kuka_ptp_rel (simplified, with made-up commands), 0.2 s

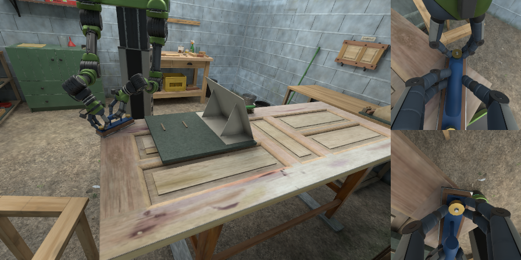R joints -16 40 58 39 -83 125, 651 31 852, -17 4 -99, -25 -97 0, 27, tips 0 -22 146, 12 25 147, -12 19 147. L joints -3 7 107 52 -96 63, 580 69 888, 55 -30 -77, -50 -87 -2, 19, tips 0 18 144, 12 -17 145, -12 -20 146. Torso joints 584. Base. Camera 1484 500 1373, -86 4 -51, -2 99 10

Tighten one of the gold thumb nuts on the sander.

R: PTP_REL {A1 -0.23, A2 -3.17, A3 5.57, A4 -3.76, A5 4.96, A6 10.89}
R: GRIP(9.8)
R: SET_thumb({thumb_x 0.0, thumb_y 11.7, thumb_z -5.1})
R: SET_index({index_x 0.0, index_y -11.8, index_z -3.6})
R: SET_middle({middle_x 0.0, middle_y -7.7, middle_z -3.4})
L: GRIP(3.6)
